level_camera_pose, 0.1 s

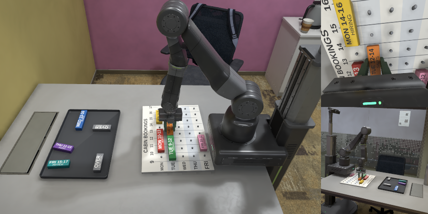R 55 901 905, 0 100 0, 100 0 4, 31. Base. Camera 932, 1 64 77, 100 -1 0
R514725476500600500600500504031 B500500500

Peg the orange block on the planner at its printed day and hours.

R514725476500600500600500504042
